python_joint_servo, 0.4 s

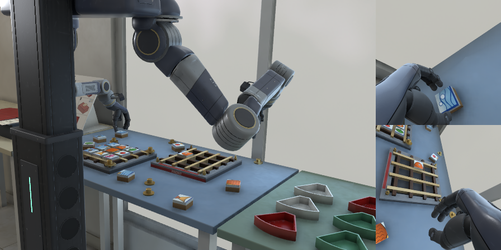R joints 76 50 -67 92 79 -88 -55, 443 -310 174, 0 0 -100, 50 87 0, 18, tips 15 30 124, 24 64 126, 7 64 125, -10 40 66, -22 39 60. L joints 61 45 -59 60 45 -51 -13, 574 446 45, 0 0 -100, -100 -6 0, 49, tips 15 -14 125, 23 -78 125, 7 -79 126, -10 -40 66, -21 -39 60. Torso joints 651. Base. Camera -691 -883 491, 78 58 -23, 60 -80 2
right.servo_j([1.321, 0.870, -1.165, 1.604, 1.381, -1.544, -0.961])
right.gripper.move(0.018)
right.move_thumb(0.015, 0.030, 0.124)
right.move_index(0.024, 0.064, 0.126)
right.move_middle(0.007, 0.064, 0.125)
right.move_ring(-0.010, 0.040, 0.066)
right.move_little(-0.022, 0.039, 0.060)
left.servo_j([1.073, 0.782, -1.035, 1.044, 0.790, -0.892, -0.226])
left.gripper.move(0.049)
left.move_thumb(0.015, -0.014, 0.125)
left.move_index(0.023, -0.078, 0.125)
left.move_middle(0.007, -0.079, 0.126)
left.move_ring(-0.010, -0.040, 0.066)
left.move_little(-0.021, -0.039, 0.060)
torso.move(0.651)
base.move(0.000, 0.000, 0.000)

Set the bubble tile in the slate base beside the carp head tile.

right.gripper.move(0.019)
right.move_thumb(0.015, 0.031, 0.125)
right.move_little(-0.021, 0.039, 0.060)
left.servo_j([1.059, 0.766, -1.032, 1.002, 0.794, -0.851, -0.251])
left.move_thumb(0.015, -0.015, 0.125)
left.move_index(0.023, -0.079, 0.125)
left.move_ring(-0.010, -0.041, 0.066)
